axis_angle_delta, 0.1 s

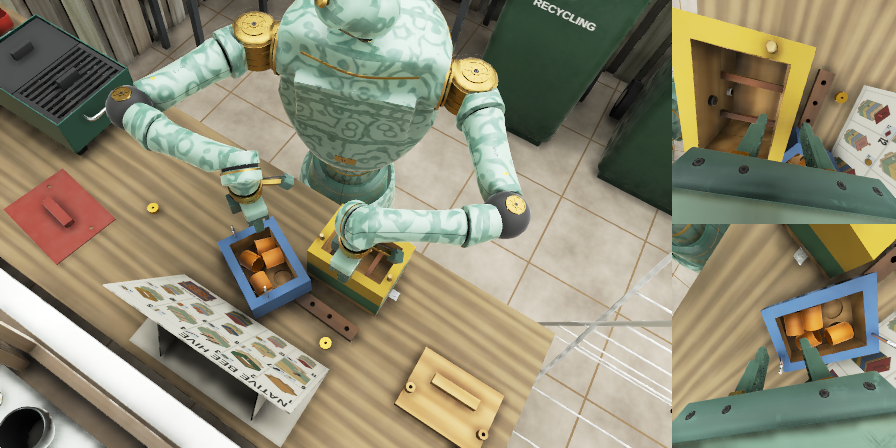R 432 -158 153, -4 6 -100, 79 61 0, 44. L 500 76 153, 0 0 -100, 94 -34 0, 46. Base. Camera 940 78 1175, -47 -5 -88, -22 97 7

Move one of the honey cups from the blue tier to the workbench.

right position: 0.0 0.0 0.0
left position: 0.3 3.1 2.7; rotation: 0.00 0.02 1.00 2.5
base: 0.0 0.0 0.0
